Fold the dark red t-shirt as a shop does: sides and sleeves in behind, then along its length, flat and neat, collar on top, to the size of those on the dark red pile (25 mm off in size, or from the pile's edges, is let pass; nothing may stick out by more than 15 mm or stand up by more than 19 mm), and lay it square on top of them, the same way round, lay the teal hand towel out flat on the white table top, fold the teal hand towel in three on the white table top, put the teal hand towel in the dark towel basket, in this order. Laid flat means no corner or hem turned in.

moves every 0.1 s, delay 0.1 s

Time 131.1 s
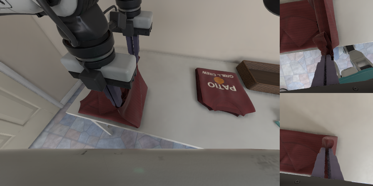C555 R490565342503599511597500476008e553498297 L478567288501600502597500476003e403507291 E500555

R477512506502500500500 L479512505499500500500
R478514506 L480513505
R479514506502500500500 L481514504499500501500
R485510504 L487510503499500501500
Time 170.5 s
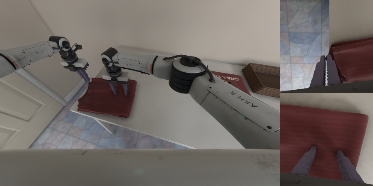C555 R466624337499600500599501487060e530545298 L405621362502600505599499487006e390539287 E500555

L496476487
L495469484
L495467483
L497479489
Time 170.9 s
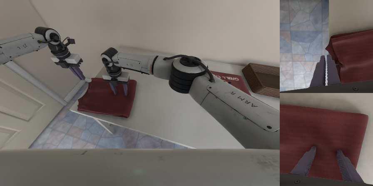C555 R466624337499600500599501487060e530545298 L403609356501600506599499487006e383534281 E500555

hold
hold
hold
hold
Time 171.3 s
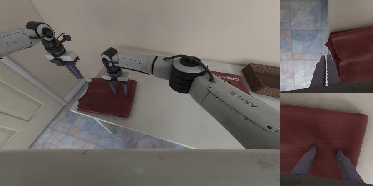C555 R466624337499600500599501487060e530545298 L402605354502600505599499487006e380531279 E500555

R505504499500503499500 L499497497500496500504
R510504498500507499500 L499493493500493500506
R514503497499508499500 L499491492500493500500
R515503497499508499500 L500492492500493499509
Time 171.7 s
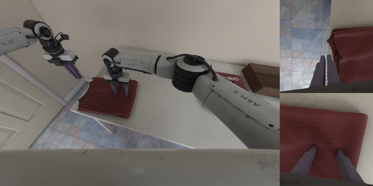C555 R468624336499600501598501481060e532545299 L402603352501600505600499494007e379531277 E500555

R515503497499508499500 L500493492499493499500
R516503497499509499500 L500492492499493500503
R517503496499509499500 L501492492500493500500
R518503496499509499500 L502493491500492500503
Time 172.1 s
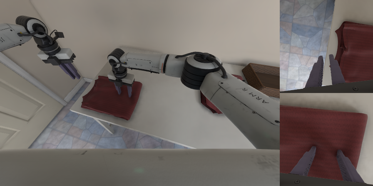C555 R474624335499600500595501470060e540544301 L402600348501600505600499505018e377529274 E500555

R518503495499510499500 L503493491499492499500
R518503495499511499500 L503494492499493499503
R520503494499512499500 L503494492500493500500
R521503493499512499500 L503495491500493500503
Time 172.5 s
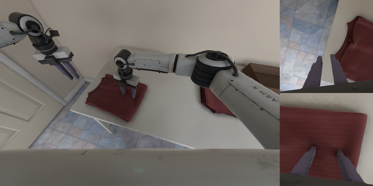C555 R481624333499600500590501456060e548544303 L403597344501600505599498517024e375528272 E500555

R522503493499512499500 L503495491500493499500
R523503493499512498500 L504496492499493499503
R523503492499512498500 L505498492499493500500
R524503492499512499500 L505499492500493500505
